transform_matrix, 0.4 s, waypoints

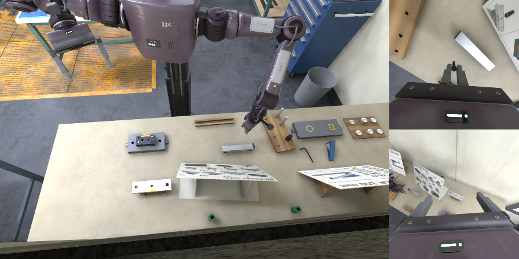R 451 -125 1477, 57 49 -66, 69 -72 6, 110. L 279 478 971, 0 0 -100, 77 -64 0, 12. Base. Camera 836 254 1922, -47 -6 -88, -16 99 2
right matrix: 0.440 0.691 0.573 0.451 0.490 -0.720 0.492 -0.125 0.752 0.065 -0.655 1.477; gripper: 0.110
left matrix: 0.635 0.772 0.000 0.279 0.772 -0.635 -0.001 0.478 -0.001 0.001 -1.000 0.971; gripper: 0.012
base: 0.000 0.000 0.000

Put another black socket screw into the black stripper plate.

right matrix: 0.440 0.691 0.574 0.451 0.489 -0.720 0.492 -0.126 0.753 0.064 -0.654 1.477
left matrix: 0.200 0.980 -0.002 0.308 0.980 -0.200 -0.003 0.334 -0.003 -0.002 -1.000 0.983; gripper: 0.000
